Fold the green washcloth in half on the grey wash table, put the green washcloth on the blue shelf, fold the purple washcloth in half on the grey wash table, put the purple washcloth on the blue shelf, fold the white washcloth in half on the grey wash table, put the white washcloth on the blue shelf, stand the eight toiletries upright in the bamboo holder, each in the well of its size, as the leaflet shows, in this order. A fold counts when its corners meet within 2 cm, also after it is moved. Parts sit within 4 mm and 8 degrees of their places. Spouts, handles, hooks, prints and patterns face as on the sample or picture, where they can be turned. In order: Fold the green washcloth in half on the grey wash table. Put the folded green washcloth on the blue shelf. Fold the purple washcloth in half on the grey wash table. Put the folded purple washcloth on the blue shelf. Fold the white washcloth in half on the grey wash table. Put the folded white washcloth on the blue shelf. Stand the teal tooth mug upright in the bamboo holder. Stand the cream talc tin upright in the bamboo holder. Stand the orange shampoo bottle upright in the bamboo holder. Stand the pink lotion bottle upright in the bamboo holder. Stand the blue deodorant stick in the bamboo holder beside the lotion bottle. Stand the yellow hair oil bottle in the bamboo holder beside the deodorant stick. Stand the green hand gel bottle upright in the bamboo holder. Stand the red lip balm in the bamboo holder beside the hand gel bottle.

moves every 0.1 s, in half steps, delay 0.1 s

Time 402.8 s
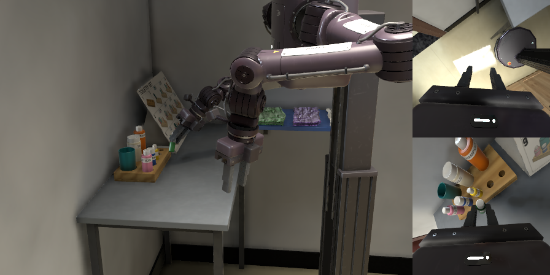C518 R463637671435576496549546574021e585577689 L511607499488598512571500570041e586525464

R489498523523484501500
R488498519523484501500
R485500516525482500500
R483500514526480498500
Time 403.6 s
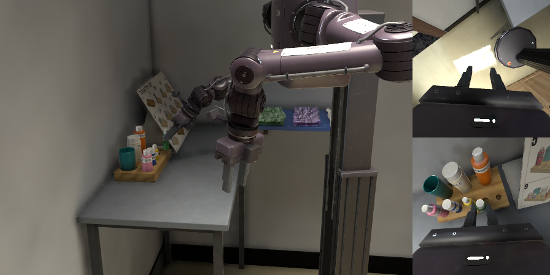C518 R456637678436576507527514595021e575574698 L511607499488599512571500570041e586525464

R484502510518486498500
R485502508512492499500
R487506505
R487510505
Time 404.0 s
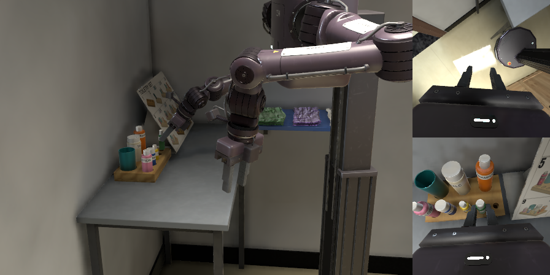C518 R451638680436576511517500599021e570572701 L511607499488599512571500570041e586525464

R488512503
R488514503
R492512502
R496508501
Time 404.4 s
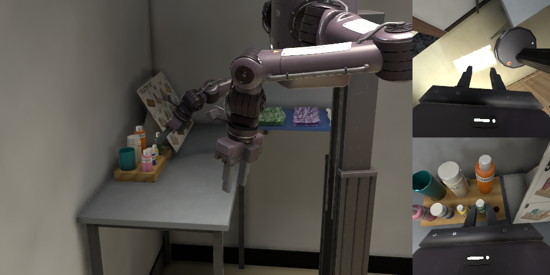C518 R448641681436576511517499599021e567574699 L511607499488599512571500570041e586525464

hold
R502500501
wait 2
R500500502
hold
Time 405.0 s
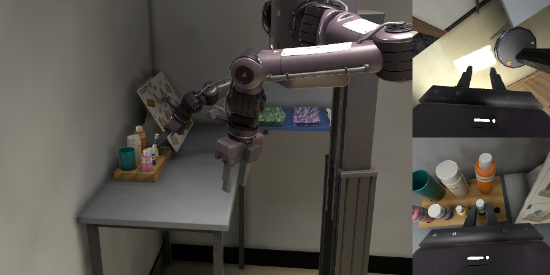C518 R448642681435576511517500599021e566575699 L511607499488599512571500570041e586525464

R500502500
R500502500
R500504500
R502506500
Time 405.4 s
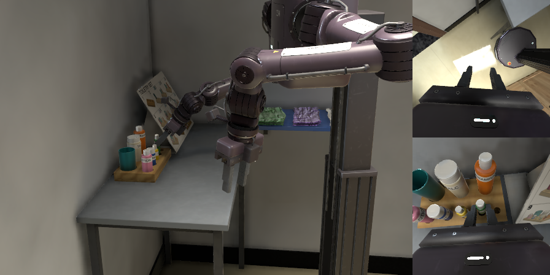C518 R447643682436576511517499599021e566575699 L511607499488599512571500570041e586525464

R502506501
R502510501
R502512501
R502514501
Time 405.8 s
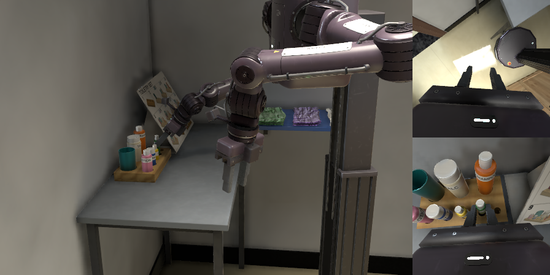C518 R447643682435575511517500599021e566575699 L511607499488598512571500570041e586525464

hold
hold
R502510501
R502506501
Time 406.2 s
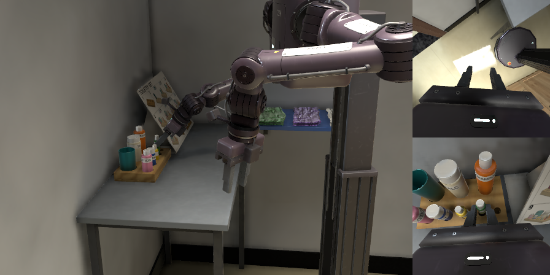C518 R447643681435575512517500599021e566575699 L511607499488598512571500570041e586524464

R502502501
R502498501
R504496501
R504496499500500498500e495496505
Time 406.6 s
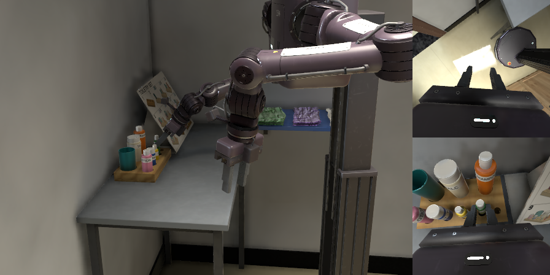C518 R447643682436576511517500599021e566575699 L511607499488599512571500570041e586525464

R504496499
R504498499500500498500
R502502501
R500502502
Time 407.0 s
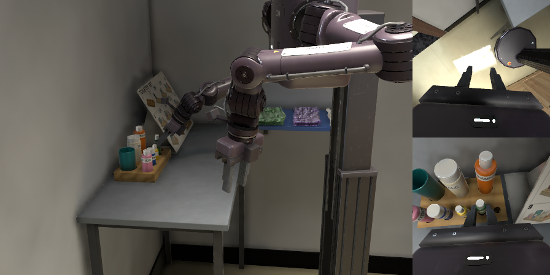C518 R448643681437577511517500599021e565575699 L511607499488599512571500570041e586525464

R502504500
R502504500
hold
hold
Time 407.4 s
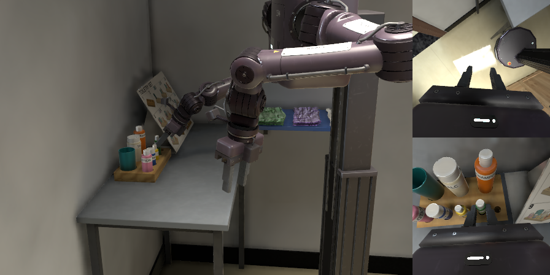C518 R448644681437577511517500599021e565575699 L511607499488598512571500570041e586525464

hold
hold
R500500502
R500504502
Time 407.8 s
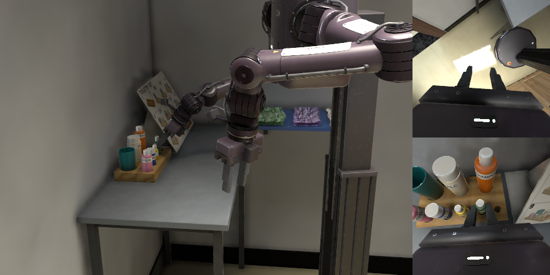C518 R448644681437577511517500599021e565575699 L511607499488599512571500570041e586525464

R500508502
R500510500
R500512500
R500512502
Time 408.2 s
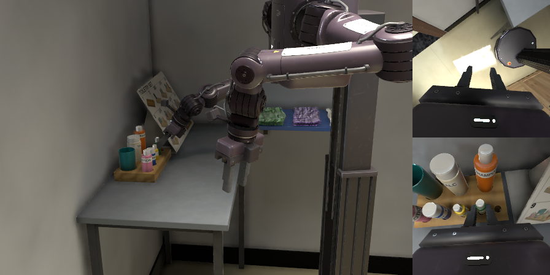C518 R448646681437577511517499599021e565575699 L511607499488598512571500570041e586525464

R500512502
R500510500
R500508500
R500506502
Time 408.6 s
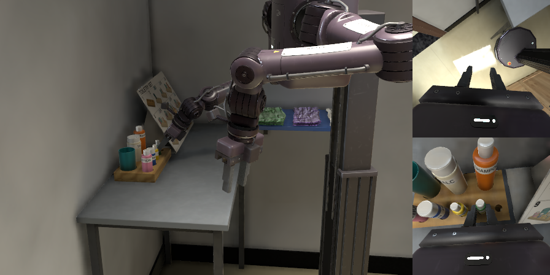C518 R448649681437577511517500599021e564576698 L511607499488598512571500570041e586525464

R500502502
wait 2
R500500500
hold
R500502500
R500502502
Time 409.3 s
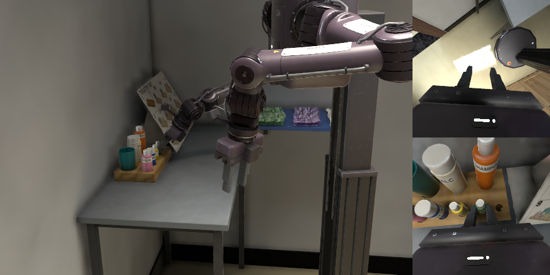C518 R448649681437577511517499599021e564576698 L511607499488599512571500570041e586525464

R500502502
hold
hold
R500500502500500500510
R500500502500500500508
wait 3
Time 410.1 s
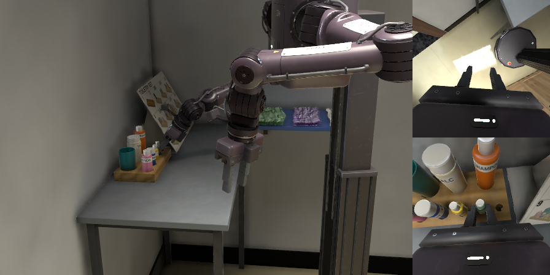C518 R448650681437577511517500599021e564576697 L511607499488599512571500570041e586525464

hold
hold
hold
hold
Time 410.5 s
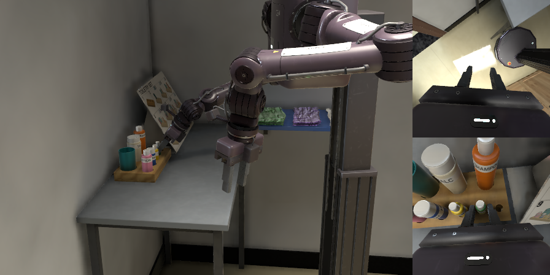C518 R447650681437577511517500599029e564576697 L511607499488599512571500570041e586525464

hold
hold
R506494501
R510486500
R516480498
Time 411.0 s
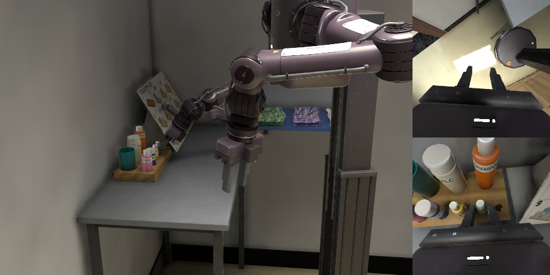C518 R448648681437577511517500599029e565576698 L511607499488599512571500570041e586525464

R520474497
R524472496
R531470499
R542468502500502498500
